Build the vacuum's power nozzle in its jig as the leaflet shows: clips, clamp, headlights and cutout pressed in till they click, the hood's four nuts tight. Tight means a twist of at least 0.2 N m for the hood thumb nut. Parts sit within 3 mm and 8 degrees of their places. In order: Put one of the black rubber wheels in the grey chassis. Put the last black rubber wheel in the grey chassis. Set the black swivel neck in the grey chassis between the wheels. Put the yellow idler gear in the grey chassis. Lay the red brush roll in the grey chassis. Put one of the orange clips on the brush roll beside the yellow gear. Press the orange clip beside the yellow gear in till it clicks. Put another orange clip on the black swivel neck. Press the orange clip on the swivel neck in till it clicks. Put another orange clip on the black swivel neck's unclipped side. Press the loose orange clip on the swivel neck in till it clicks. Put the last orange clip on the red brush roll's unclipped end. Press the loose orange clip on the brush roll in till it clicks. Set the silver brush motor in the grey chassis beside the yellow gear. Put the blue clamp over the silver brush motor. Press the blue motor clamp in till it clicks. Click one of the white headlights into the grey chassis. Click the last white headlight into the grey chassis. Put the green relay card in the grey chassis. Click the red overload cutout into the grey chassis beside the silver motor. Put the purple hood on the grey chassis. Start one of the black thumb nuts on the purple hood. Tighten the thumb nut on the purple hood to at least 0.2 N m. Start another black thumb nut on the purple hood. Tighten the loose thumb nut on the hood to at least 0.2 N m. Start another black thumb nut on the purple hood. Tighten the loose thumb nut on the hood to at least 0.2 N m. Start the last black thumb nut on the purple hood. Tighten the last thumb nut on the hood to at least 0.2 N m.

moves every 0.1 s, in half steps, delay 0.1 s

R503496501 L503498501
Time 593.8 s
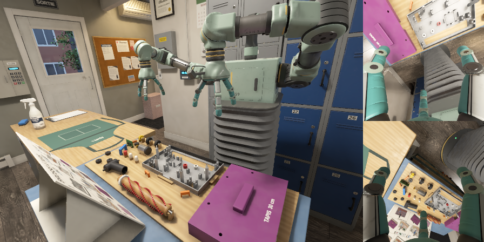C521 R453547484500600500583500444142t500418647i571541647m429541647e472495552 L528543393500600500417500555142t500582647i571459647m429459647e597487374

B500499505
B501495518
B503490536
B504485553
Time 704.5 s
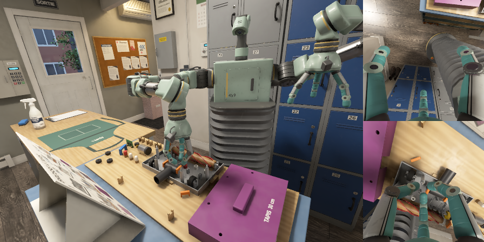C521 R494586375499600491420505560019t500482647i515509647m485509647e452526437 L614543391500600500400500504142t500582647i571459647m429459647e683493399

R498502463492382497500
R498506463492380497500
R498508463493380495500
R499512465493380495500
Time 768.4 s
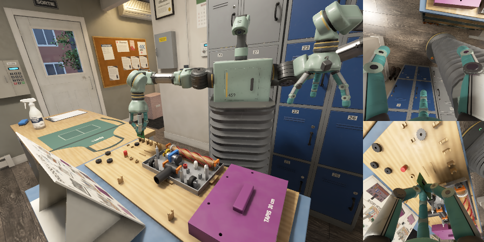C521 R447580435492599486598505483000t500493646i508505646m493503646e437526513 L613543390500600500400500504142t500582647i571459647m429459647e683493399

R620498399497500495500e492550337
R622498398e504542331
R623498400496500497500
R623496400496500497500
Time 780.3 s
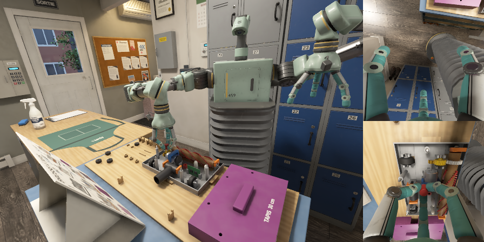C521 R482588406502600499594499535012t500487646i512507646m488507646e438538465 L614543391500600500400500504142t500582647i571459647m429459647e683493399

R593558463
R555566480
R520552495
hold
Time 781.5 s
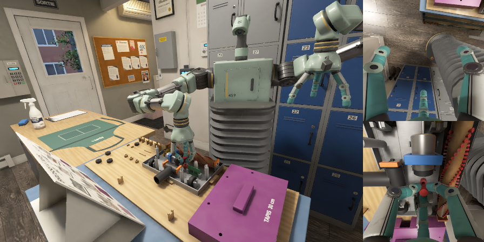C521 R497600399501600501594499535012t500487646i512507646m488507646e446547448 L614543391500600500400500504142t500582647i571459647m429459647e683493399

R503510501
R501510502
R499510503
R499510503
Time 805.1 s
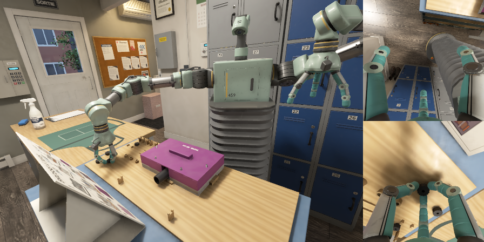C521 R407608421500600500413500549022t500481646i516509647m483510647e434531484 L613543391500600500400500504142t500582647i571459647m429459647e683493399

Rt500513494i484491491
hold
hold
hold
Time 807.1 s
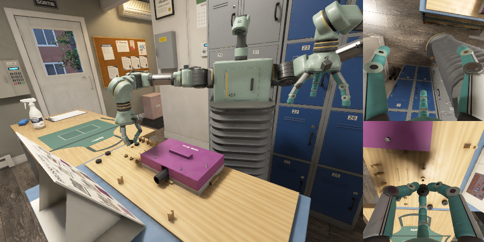C521 R440586421499600500412499452020t500482646i514510646m483508646e434526491 L614543391500600500400500504142t500582647i571459647m429459647e683493399

R637498502499392498500i487490493m518492491
R614504502500410500500
R588512502500432500500
R553512503501460497500
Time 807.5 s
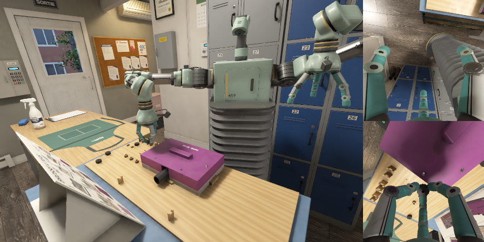C521 R461586421499600500455499411020t500482646i514509646m483508646e434523486 L614543391500600500400500504142t500582647i571459647m429459647e683493399

R526506503501482497500
hold
hold
hold
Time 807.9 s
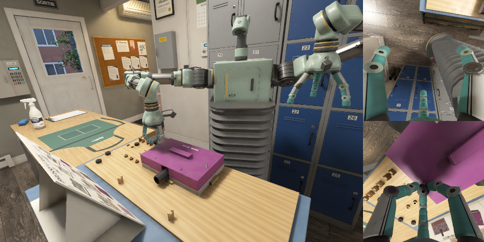C521 R466588421500600500467500406020t500482646i515509646m484508646e434523483 L614543391500600500400500504142t500582647i571459647m429459647e683493399

Ri486489492m517492491
hold
R500498500
hold
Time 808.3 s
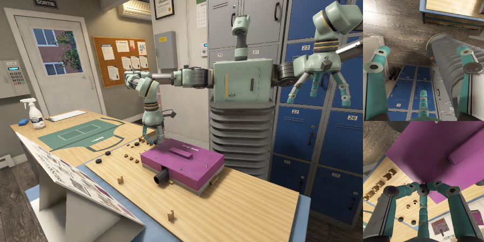C521 R466588421500600500467500406020t500482646i515508646m484509646e434523483 L614543391500600500400500504142t500582647i571459647m429459647e683493399

hold
R501498502
hold
Rt500510496i487494494m513491493
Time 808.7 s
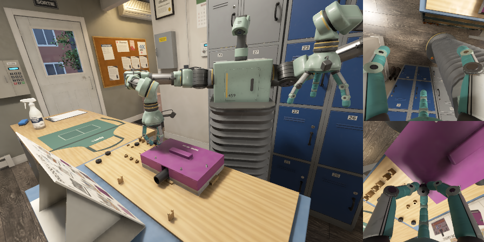C521 R466588421500600500466500406020t500482646i516507646m485510646e434523483 L614543391500600500400500504142t500582647i571459647m429459647e683493399

Rt500508497i489496495m510492495
R501498502
R501500502502500499500t500509496m510492494
R501504502
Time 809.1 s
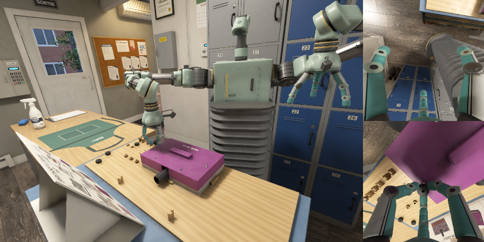C521 R466588421500600500466500406021t500481646i515508646m484509646e434523483 L614543391500600500400500504142t500582647i571459647m429459647e683493399

R501506502
R501508502
R501510502
R501510502t500510496i489493494m512492494
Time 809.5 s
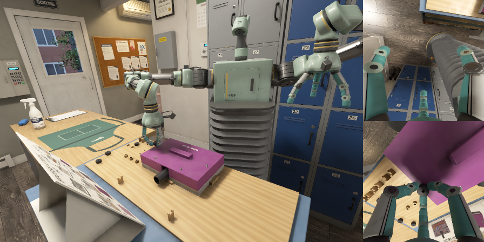C521 R466590421500600501466501406021t500481646i515509646m484509646e434523483 L614543391500600500400500504142t500582647i571459647m429459647e683493399

R502510504
R501506502t500510495m513492493
Rt500511495i488493493
R501500502i487492493m514492493
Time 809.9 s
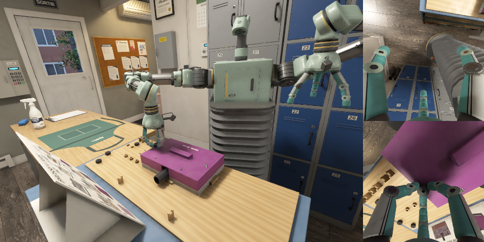C521 R466591421500600501466501406020t500482646i515509646m484509646e434524483 L614543391500600500400500504142t500582647i571459647m429459647e683493399

Rt500512494i486492492m515491492
hold
Rt500513494i485491492m516491491
R501498502500524500500
R501498502500566500500
R501498502500608500500
R501498502501632502500
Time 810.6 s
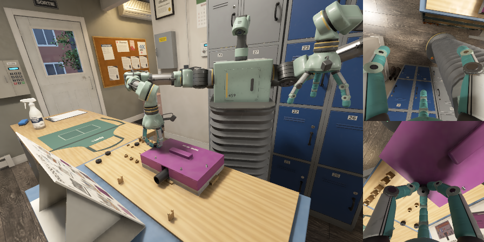C521 R466592421500600501455501411020t500482646i515508646m484510646e434524483 L614543391500600500400500504142t500582647i571459647m429459647e683493399

R501498502501640502500i484493492m515489491
R502498504501640502500
R502498504501640502500
R502498504501640502500e499506498
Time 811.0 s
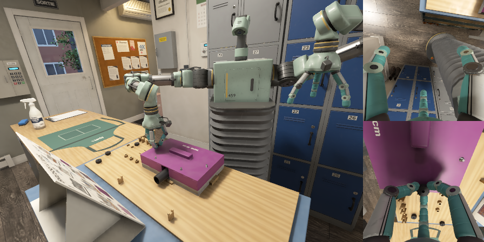C521 R466592421500600501405501468020t500482646i516508646m485510646e434526483 L614543391500600500400500504142t500582647i571459647m429459647e683493399

R502498504501642502500
R502498504501642502500i483494492m514488492
R504498503499640503500
R504498503499640503500
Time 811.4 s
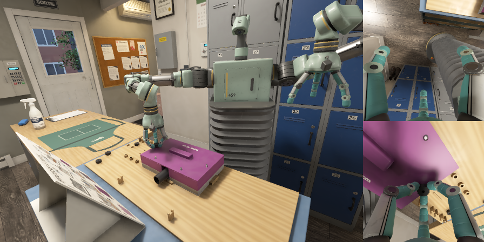C521 R466592421500600501412500547020t500482646i516508646m484510646e434527483 L614543391500600500400500504142t500582647i571459647m429459647e683493399

R504498503501640502500
R503498501500640500500e498506496
R503498501500640500500
R503498501501640502500
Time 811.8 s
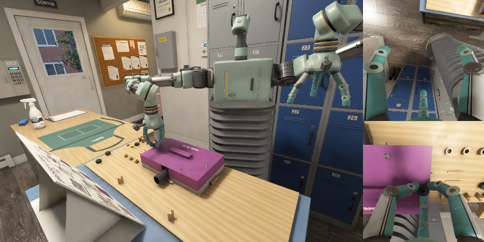C521 R466592421500600501474499597020t500482646i515509646m484509646e434529483 L614543391500600500400500504142t500582647i571459647m429459647e683493399

R503498501501640502500
R503498501501640502500
R503498501501642502500
R503498501501642502500e498504496
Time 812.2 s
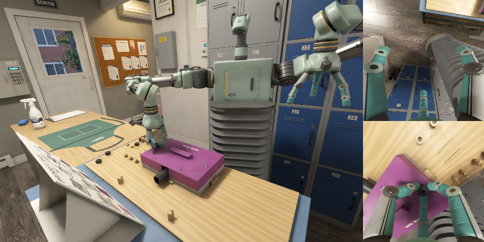C521 R466592421500600501552499585020t500482646i515509646m484509646e434531483 L614543391500600500400500504142t500582647i571459647m429459647e683493399

R503498501501642502500
R503498501499640503500
R503498501499640503500
R503498501500640500500
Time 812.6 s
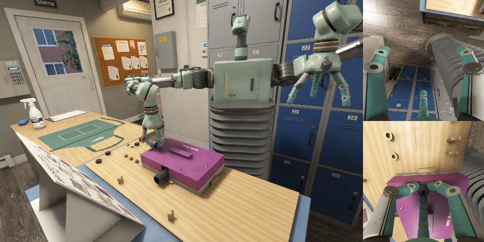C521 R466592421500600501598500520020t500482646i515509646m484509646e434531483 L614543391500600500400500504142t500582647i571459647m429459647e683493399

R501498502500640500500
R501498502500640500500
R501498502501640502500
R503498501501640502500e501506493
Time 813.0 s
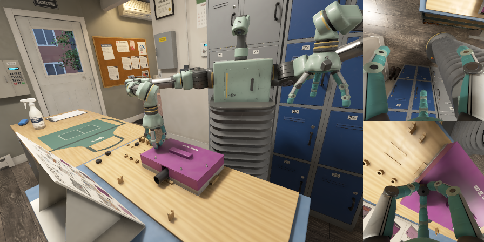C521 R466592421501600501582500443020t500482646i515509646m484509646e434533484 L614543391500600500400500504142t500582647i571459647m429459647e683493399

R503498501501618502500t500506497i491496496m508494496
R501498502500578500500t500501500i500500501m501500500
R501496502500524500500t500499500i501501500m499501500
R501496502500478500500t500498500i502502500m498501500
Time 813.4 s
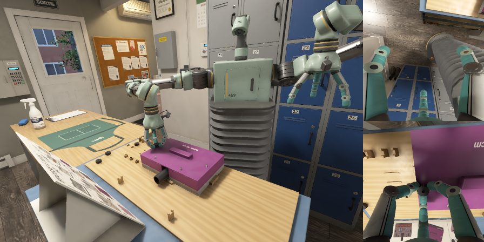C521 R466592421500600501525501403021t500481646i516508647m484509646e434534483 L614543391500600500400500504142t500582647i571459647m429459647e683493399

R501496502500436500500t500496499i503502499m497501499
R501496502500400500500t500494500i506504500m495502500
R501496502499376498500i505503500
R503496501499364498500
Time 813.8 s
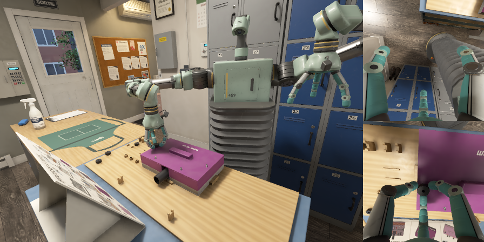C521 R466591421500600501549501413029t500477646i519511647m481511646e434534483 L614543391500600500400500504142t500582647i571459647m429459647e683493399

R503498501499360498500
R503496501499360498500
R501498502500360500500e498488496
R501496502497360499500
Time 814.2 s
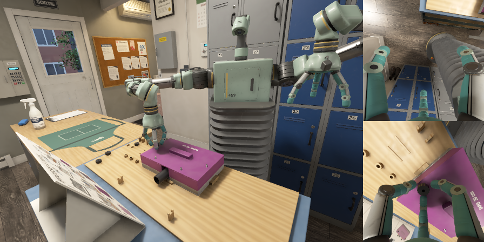C521 R466591421501600501597500475036t500474646i523513647m478512647e434533483 L614543391500600500400500504142t500582647i571459647m429459647e683493399

R501498502497360499500
R504496503499360498500
R504498503500360500500
R503496501500360500500
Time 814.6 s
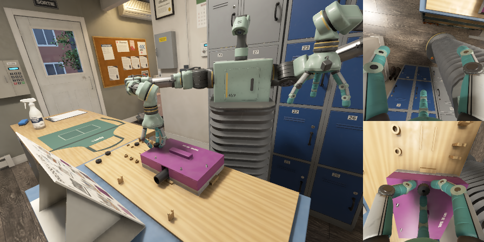C521 R466591421501600501585499553036t500474646i523513647m478512647e434531484 L614543391500600500400500504142t500582647i571459647m429459647e683493399

R501498502500360500500
R501496502499360498500e500486496 Le499502498
R501498502499360498500
R501496502499360498500
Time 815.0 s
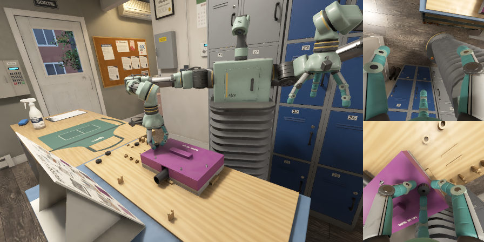C521 R466591421500600501520499598036t500474646i523513647m478512647e434530483 L614543391500600500400500504142t500582647i571459647m429459647e683493399

R501498502499360498500
R501498502499358498500
R503498501499358498500
R503496501499360498500
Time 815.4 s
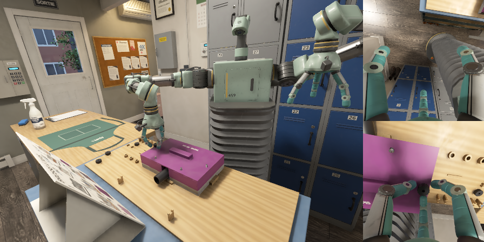C521 R466591421501600501442499581036t500474646i523513647m478512647e434528483 L614543391500600500400500504142t500582647i571459647m429459647e683493399

R503496501499360498500
R501496502499360498500
R501498502497360499500e503486496
R501498502497360499500
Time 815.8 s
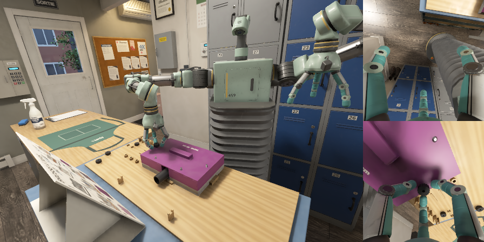C521 R466591421501600501401501513036t500474646i523513647m478512647e434527483 L614543391500600500400500504142t500582647i571459647m429459647e683493399

R502498504500360500500
R502496504500360500500
R504496503500360500500
R503496501499360498500
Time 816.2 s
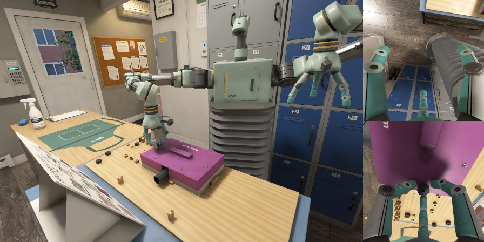C521 R466591421500600501422501437036t500474646i523513647m478512647e434525483 L614543391500600500400500504142t500582647i571459647m429459647e683493399

R501498502499384498500
R501498502500428500500
hold
R501496502500492500500
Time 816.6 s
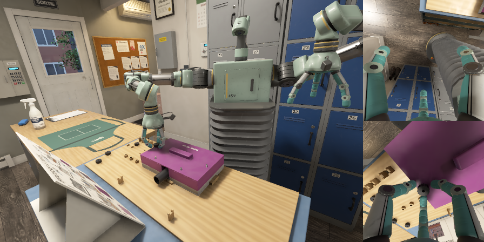C521 R466591421501600501480501402036t500474646i523513647m478512647e434524483 L614543391500600500400500504142t500582647i571459647m429459647e683493399

hold
hold
hold
Rt500504500i495497500m504498500
R503496501498504501500
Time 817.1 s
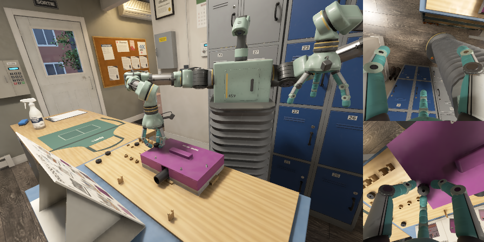C521 R466591421501600501484501401036t500474646i523513647m478512647e434524483 L614543391500600500400500504142t500582647i571459647m429459647e683493399

R503496501499524503500t500504500m504498500
R503496501499550503500t500504500i495497500m505498500
R501496502500586500500t500504500i495497500m504498500
R501496502500614500500t500504500i495497500m504497500e499502498
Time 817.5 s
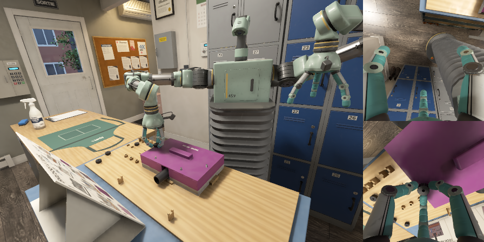C521 R466591421500600500473500404026t500479646i518510647m482510647e434525483 L614543391500600500400500504142t500582647i571459647m429459647e683493399

R501498502500632500500t500499500i497499499m500499499
R501498502500638500500t500504498i492497496m506496497
R502498504500640500500t500509495i486494492m512492493
R502498504500640500500t500514494i483492490m517489490
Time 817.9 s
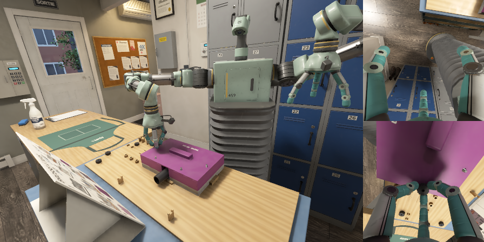C521 R466591420500600500418500443022t500480647i516508647m483510647e434525483 L614543391500600500400500504142t500582647i571459647m429459647e683493399

R502498504501640502500
R504496503499640503500t500512495i483492491
R504496503498640501500m515490491e502504495
R504496503498640501500
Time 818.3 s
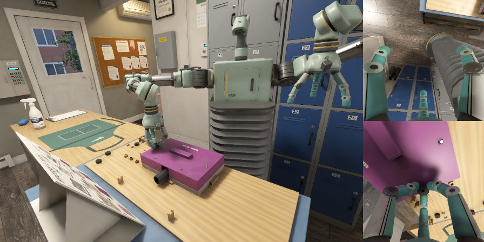C521 R465591421500600501402500521019t500482646i515508646m485510646e434527483 L614543391500600500400500504142t500582647i571459647m429459647e683493399

R504496503500640500500m515489491
R503496501500640500500
R503496501500640500500
R503496501500640500500
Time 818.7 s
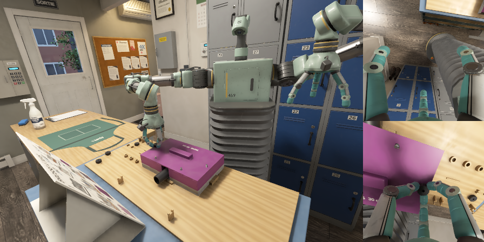C521 R465591421500600500448500586019t500482646i515508646m485510646e434528483 L613543391500600500400500504142t500582647i571459647m429459647e683493399

R503496501500640500500
R503498501500640500500
R503496501500640500500e498504496
R503496501501640502500
